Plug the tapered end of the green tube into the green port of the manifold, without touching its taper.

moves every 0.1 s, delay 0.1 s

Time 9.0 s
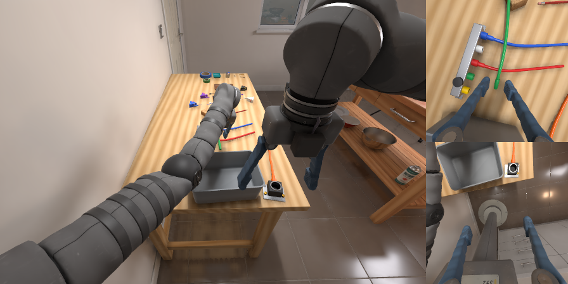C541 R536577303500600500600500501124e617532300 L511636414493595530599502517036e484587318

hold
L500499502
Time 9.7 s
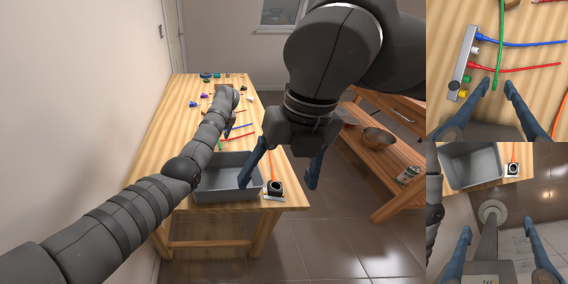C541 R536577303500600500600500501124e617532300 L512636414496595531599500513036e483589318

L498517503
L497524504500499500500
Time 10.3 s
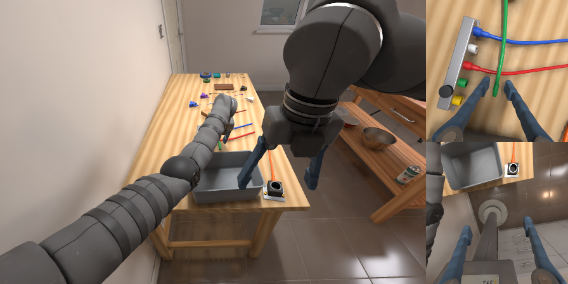C541 R536577303500600500600500501124e617532300 L511646416495595531599500514036e483588318

L500510501
hold
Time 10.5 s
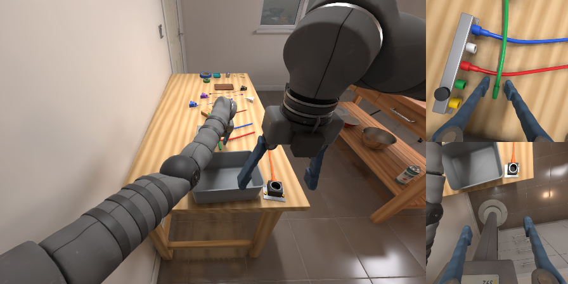C541 R536577303500600500600500501124e617532300 L511649416495595531599500515036e482588319

hold
hold
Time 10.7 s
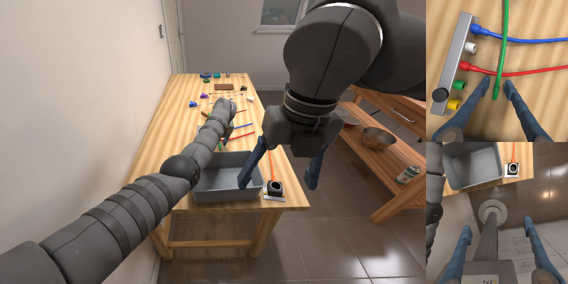C541 R536577303500600500600500501124e617532300 L511650416495595531599500514036e482588319

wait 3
L500500500500500500464
hold
hold
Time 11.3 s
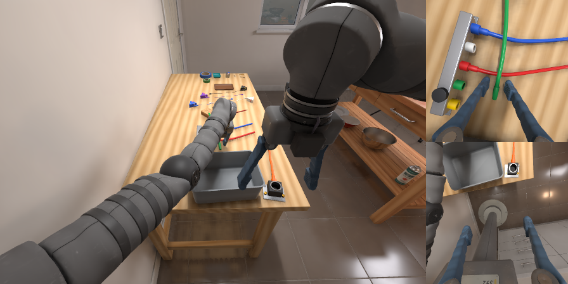C541 R536577303500600500600500501124e617532300 L511650416495595531599500514036e482588319

hold
hold
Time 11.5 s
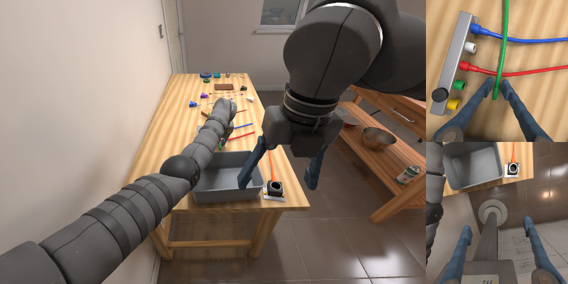C541 R536577303500600500600500501124e617532300 L511650416495595531599500514013e482588319

hold
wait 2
L500495500500501500500
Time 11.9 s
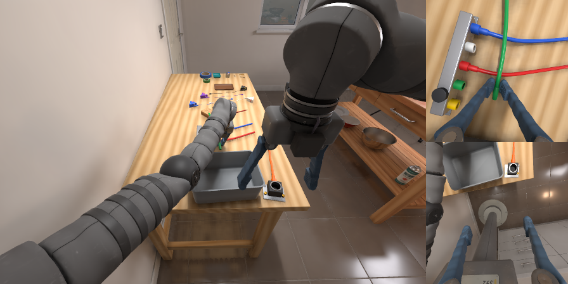C541 R536577303500600500600500501124e617532300 L511650416495595531599500514012e482588319

L499489500500503500500
L499477499500508501500
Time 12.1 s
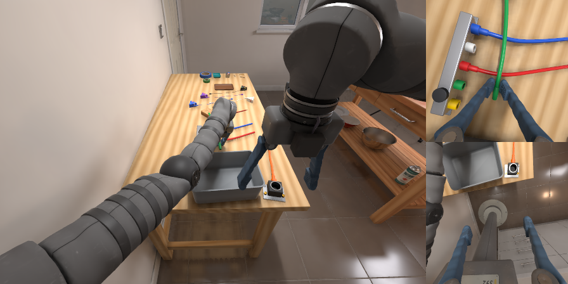C541 R536577303500600500600500501124e617532300 L511650416496595531599500514012e482588319

L498468499500514502500
L498467498499523503500
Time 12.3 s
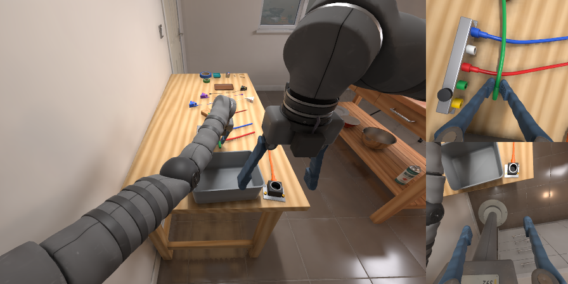C541 R536577303500600500600500501124e617532300 L511645416497595532600500509012e482589318

L497472496498531504500e488502504
L497481495497537505500
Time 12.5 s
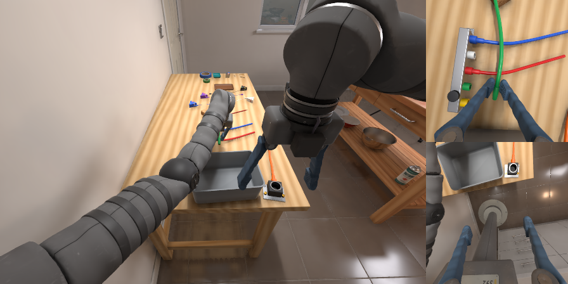C541 R536577303500600500600500501124e617532300 L510639416499595531600502496012e482590318

L498488495498539506500
L498494495499540506500
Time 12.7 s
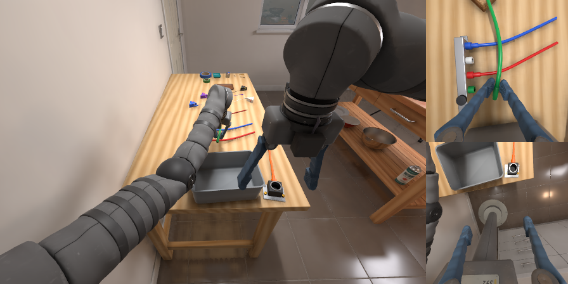C541 R536577303500600500600500501124e617532300 L510636415503595530597505474012e480591319

L498498495499540506500
L497501495500540506500
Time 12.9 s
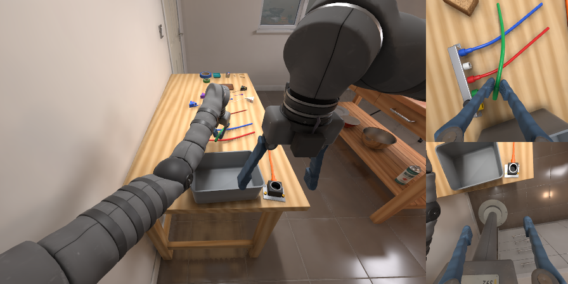C541 R536577303500600500600500501124e617532300 L510635414506596528588509453012e478591319

L497502495500539506500
L497505495501539506500e485504504
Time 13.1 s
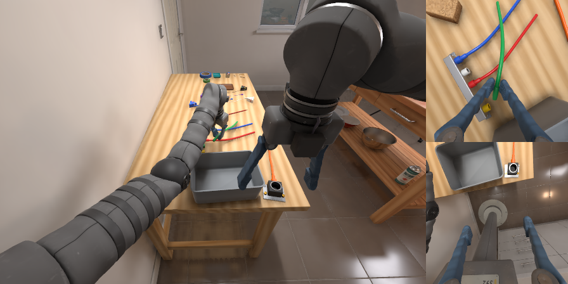C541 R536577303500600500600500501124e617532300 L509636413509596527575511434012e476592320

L496507496501540507500
L495512496501540508500
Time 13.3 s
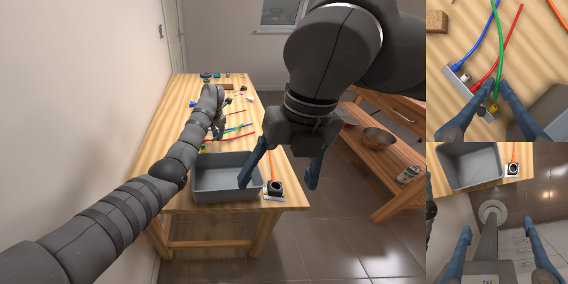C541 R536577303500600500600500501124e617532300 L509636413510596525562514423012e474593320

L495517496501539510500e497500501
L495524497500533512500
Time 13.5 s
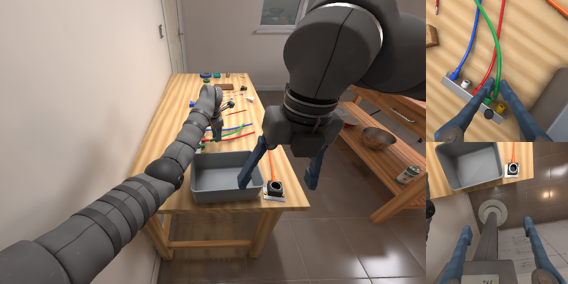C541 R536577303500600500600500501124e617532300 L508638412511597523537517409012e471593321

L495529497500526513500
L496527498500517512500
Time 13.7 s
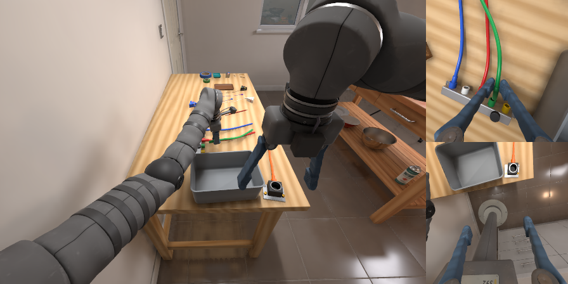C541 R536577303500600500600500501124e617532300 L507643411509597521518519403012e471593321

L497521499500510509500
L499513500
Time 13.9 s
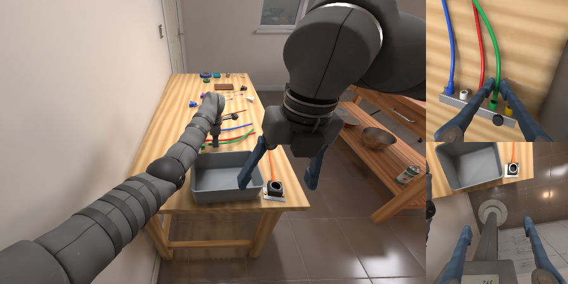C541 R536577303500600500600500501124e617532300 L506647411504598520507520402012e472592321

L499506500500502503500
hold
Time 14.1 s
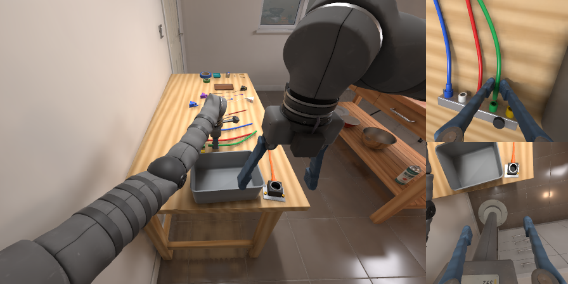C541 R536577303500600500600500501124e617532300 L506649411502598520504520402012e473592321

hold
hold
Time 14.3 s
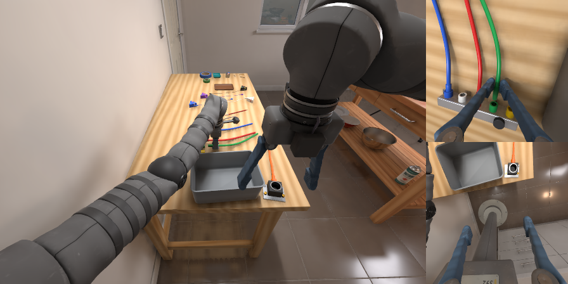C541 R536577303500600500600500501124e617532300 L506649411501598520503520402012e474591321

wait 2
L496500500
L493501499500501499500
L491501499
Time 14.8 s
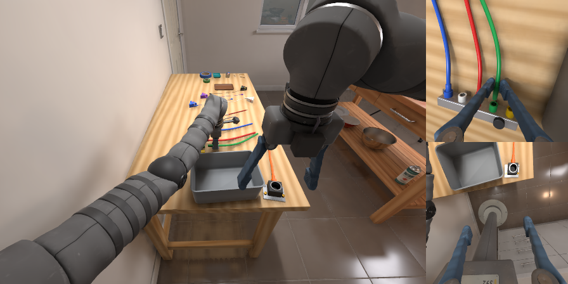C541 R536577303500600500600500501124e617532300 L506649411501598520503520402012e473591321

L491501499
L492500500500500500500
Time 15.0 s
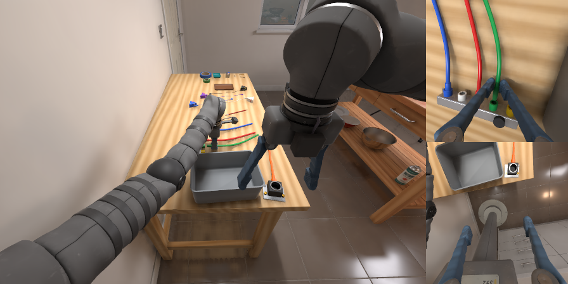C541 R536577303500600500600500501124e617532300 L504650411502598520503520402012e472593320

L493500500
L493500500
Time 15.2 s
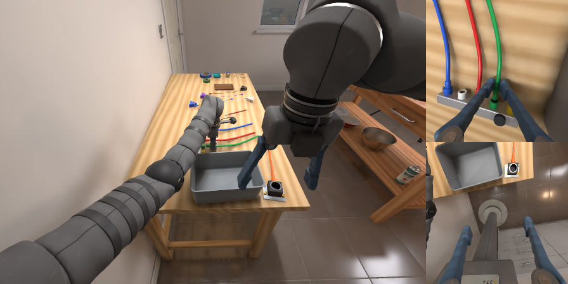C541 R536577303500600500600500501124e617532300 L503650411502598520503520402012e471594320

L493500500
hold
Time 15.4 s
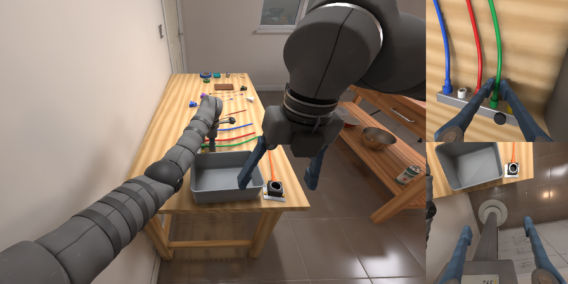C541 R536577303500600500600500501124e617532300 L502650411502598520503520402012e470595320

L496500501
hold
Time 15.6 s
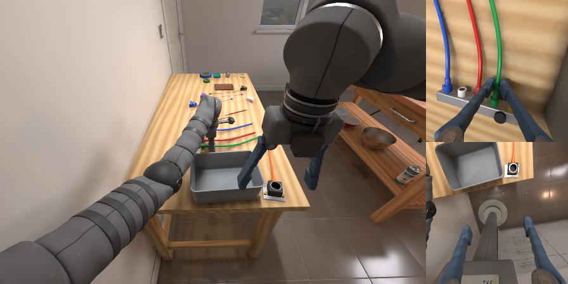C541 R536577303500600500600500501124e617532300 L501650411502598520503520402012e470596320

hold
L494500501
L490500501
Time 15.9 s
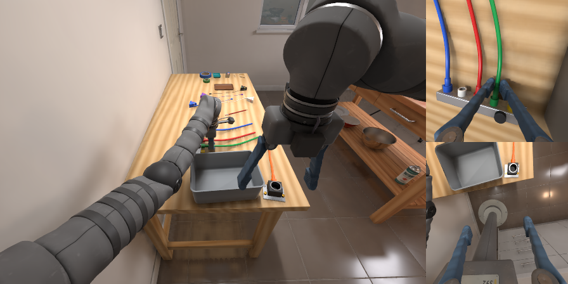C541 R536577303500600500600500501124e617532300 L501650411502598520503520402012e470596320

L487500501
L488500501
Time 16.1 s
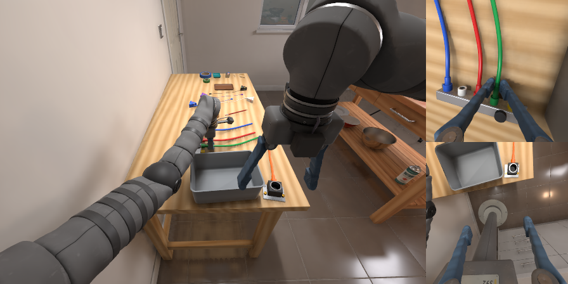C541 R536577303500600500600500501124e617532300 L500650411502598520503520402012e469596320

L489501501501500501500
L489501502503499502500
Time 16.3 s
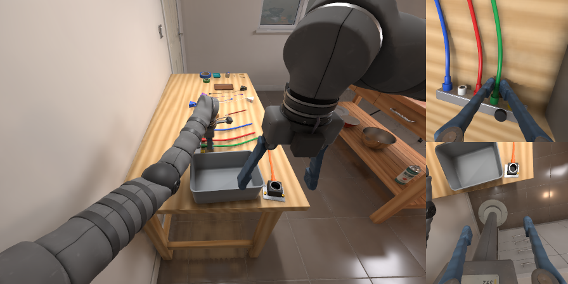C541 R536577303500600500600500501124e617532300 L499650410503598520502520402012e468597320

L488501502505499502500
L488501502507499502500
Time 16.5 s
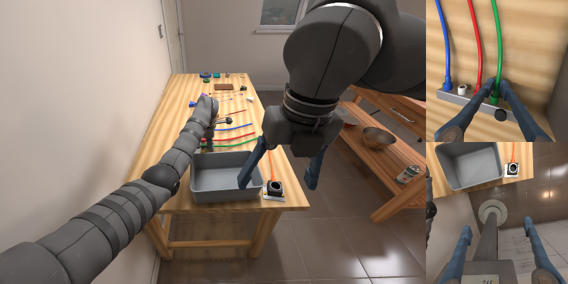C541 R536577303500600500600500501124e617532300 L499650410503598521502521402012e468598319

L488501501509499502500
L489501501509499502500
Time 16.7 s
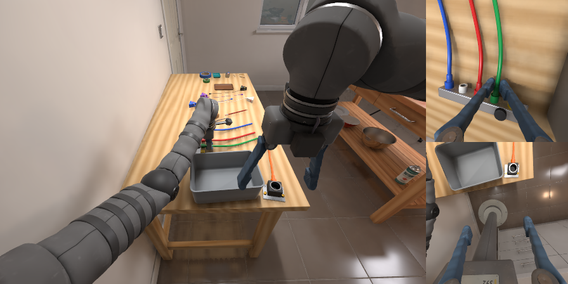C541 R535577303500600500600500501124e616532300 L498650410503597525502525403012e467601318

L490501501509499502500
L489501501509499502500
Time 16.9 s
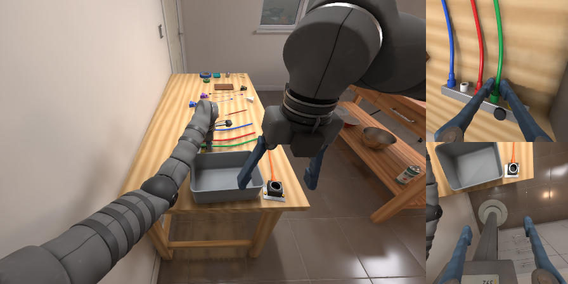C541 R536577303500600500600500501124e616532300 L498650410503595530502530405012e466605315

L488501502509499502500
L488501502507499502500
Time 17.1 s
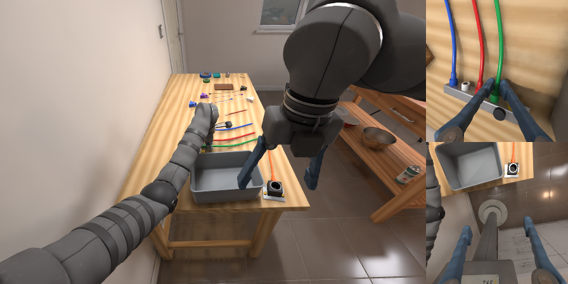C541 R536577303500600500600500501124e617532300 L498649410503594535502535406012e466609313

L488501503
hold
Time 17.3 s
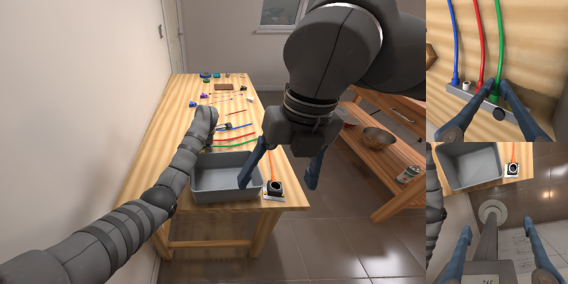C541 R536577303500600500600500501124e616532300 L498649411503592538502538408012e465611311

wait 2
L497500501500499501500
L495501502501499502500
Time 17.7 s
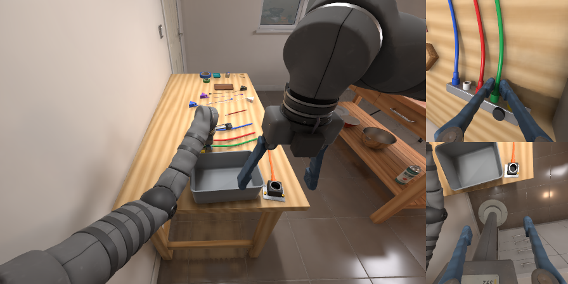C541 R536577303500600500600500501124e616532300 L498649411503592539502539408012e465612311

L497500502
L499500501501499502500
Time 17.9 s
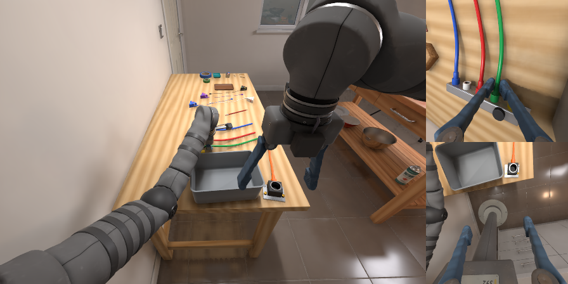C541 R535577303500600500600500501124e617532300 L498649411502592539502539408012e466612311

L501500501
L502500501
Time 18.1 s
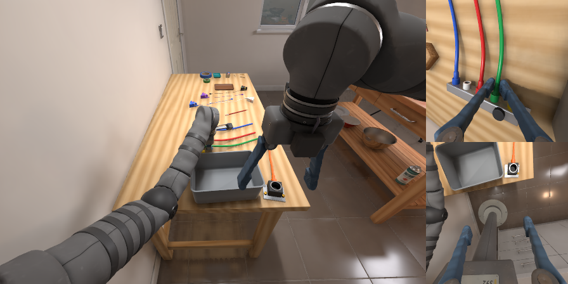C541 R536577303500600500600500501124e617532300 L498649411501592540502539408012e466612311

hold
hold
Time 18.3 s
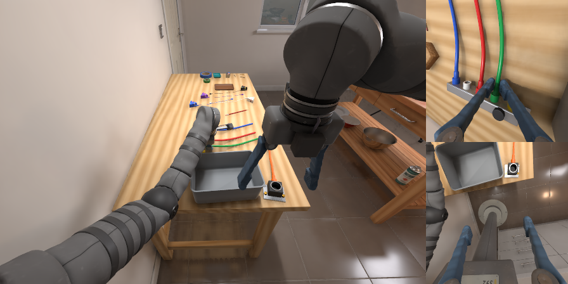C541 R536577303500600500600500501124e617532300 L499649411501592540503540408012e467612311

L501500501
L499500501
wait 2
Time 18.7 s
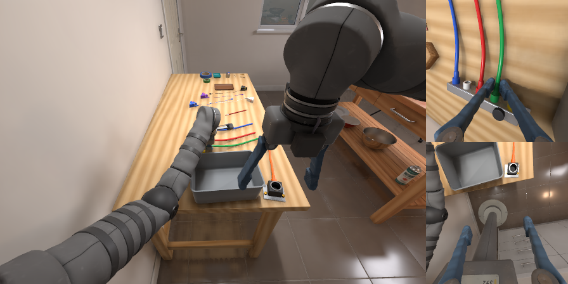C541 R536577303500600500600500500124e617532300 L499650411500592540503540408012e467612311

hold
L500500501500500500518
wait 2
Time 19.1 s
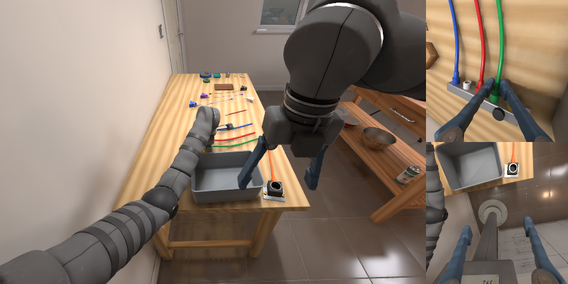C541 R536577303500600500600500501124e617532300 L498650411500592540503540408012e467612311

hold
hold
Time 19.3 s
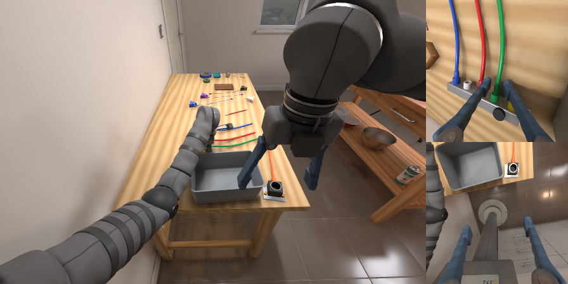C541 R536577303500600500600500501124e617532300 L498650411500592540503540408030e467612311

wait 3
L500496498
L500490496
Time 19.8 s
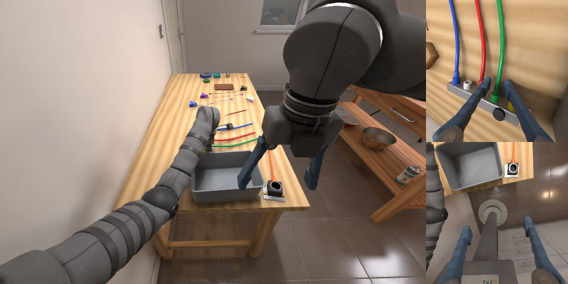C541 R536577303500600500600500501124e617532300 L498649411500592540503540408030e467612311

L500479492
L501469491
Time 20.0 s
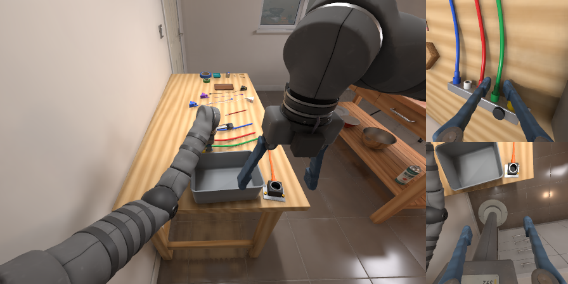C541 R536577303500600500600500501124e617532300 L498648410500592540503540408030e466612311

L505457494
L509450499
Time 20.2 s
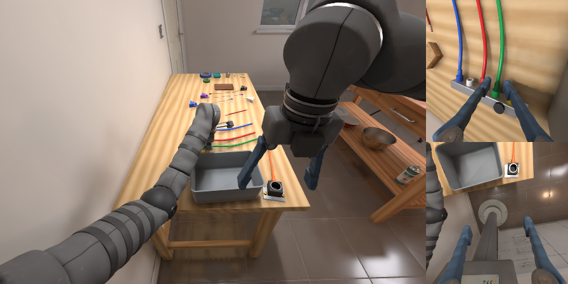C541 R536577303500600500600500501124e617532300 L498644409500592540503540408030e466612311

L511450505
L512455507
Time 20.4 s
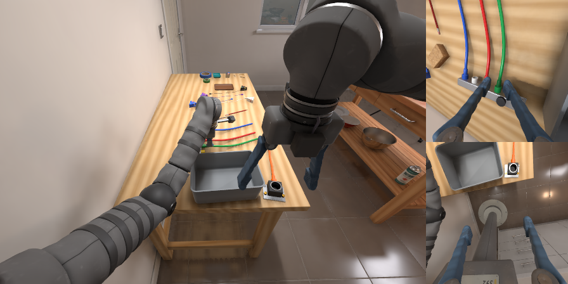C541 R536577303500600500600500501124e617532300 L500636408500592540503540409030e465609313

L509466507e503474516
L507477506
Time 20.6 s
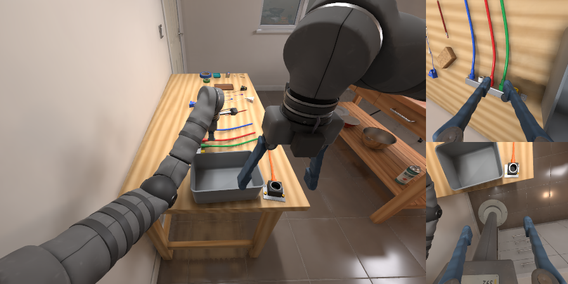C541 R536577303500600500600500501124e617532300 L501628410500592540503540408030e466604316

L504488503
hold
